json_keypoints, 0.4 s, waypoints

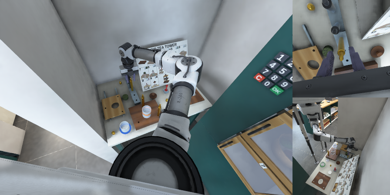R 786 210 875, 0 0 -100, 48 -88 0, 36. Base. Head 9 54. Camera 242 12 1448, 58 10 -81, 16 -99 0
{"arm": {"points": [786.1, 210.4, 994.7, 772.6, 234.8, 874.6, 799.7, 185.6, 874.7]}, "base": [0.0, 0.0, 0.000], "head": [0.163, 0.942]}

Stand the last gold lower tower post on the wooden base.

{"arm": {"points": [785.7, 210.2, 966.8, 772.3, 234.7, 846.8, 799.3, 185.5, 846.8]}, "base": [-0.1, 0.0, 0.000]}
